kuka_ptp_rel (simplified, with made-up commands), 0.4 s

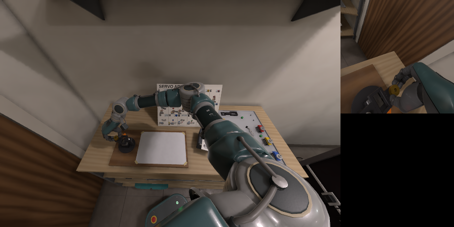R joints 75 23 -96 80 100 -45 -37, 541 79 125, 0 -1 -100, 8 100 -1, 19, tips 14 30 124, 24 64 125, 6 63 125, -10 40 60, -21 39 54. Torso joints 786. Base. Head -29 50. Camera 122 -40 703, 56 -31 -77, -49 -87 0

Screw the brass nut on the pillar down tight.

PTP_REL {A1 1.92, A2 2.09, A3 -4.86, A4 11.48, A5 -35.27, A6 4.23, A7 56.82}
GRIP(3.1)
SET_thumb({thumb_x 0.9, thumb_y 2.1, thumb_z -0.9})
SET_ring({ring_x -0.9, ring_y 1.6, ring_z -2.9})
SET_little({little_x -0.3, little_y 1.2, little_z -1.4})
